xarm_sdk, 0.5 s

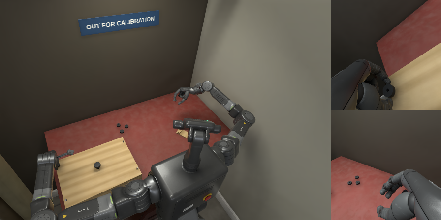R 522 -293 1092, -10 64 -76, 96 25 9, 22, tips 15 28 125, 24 66 125, 6 66 126, -10 41 66, -21 39 60. L 467 498 963, 0 0 -100, -100 -4 0, 16, tips 9 -26 124, 22 -68 126, 6 -44 69, -10 -42 61, -22 -41 56. Base. Camera -318 369 2026, 59 -41 -69, -49 -87 9
right.set_servo_cartesian([522.2, -293.0, 1092.1, 173.5, -40.0, 108.9])
right.set_gripper_position(197)
right.move_thumb(15.0, 28.5, 124.8)
right.move_index(24.1, 65.6, 125.5)
right.move_middle(6.4, 65.9, 125.6)
right.move_ring(-9.9, 40.6, 66.0)
right.move_little(-21.4, 39.2, 59.8)
left.set_servo_cartesian([466.9, 497.7, 962.6, -179.8, 0.2, -88.0])
left.set_gripper_position(140)
left.move_thumb(8.9, -25.6, 123.7)
left.move_index(21.9, -68.4, 125.5)
left.move_middle(6.3, -44.3, 69.1)
left.move_ring(-9.8, -42.2, 61.4)
left.move_little(-22.0, -40.7, 55.8)
base.move(0.0, 0.0, 0.0)

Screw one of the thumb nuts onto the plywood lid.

right.set_servo_cartesian([522.2, -293.0, 1092.1, 173.5, -40.1, 108.9])
right.set_gripper_position(196)
right.move_thumb(14.9, 28.1, 123.9)
right.move_index(24.1, 65.5, 125.5)
right.move_middle(6.5, 66.0, 125.0)
right.move_ring(-9.9, 40.4, 65.4)
right.move_little(-20.8, 39.4, 59.0)
left.set_servo_cartesian([467.0, 497.2, 962.7, -179.8, 0.2, -88.0])
left.set_gripper_position(0)
left.move_thumb(13.6, -41.3, 121.1)
left.move_index(17.0, -52.1, 122.0)
left.move_middle(6.3, -44.3, 69.2)
left.move_little(-21.8, -40.7, 56.0)
base.move(0.1, -0.1, 0.0)
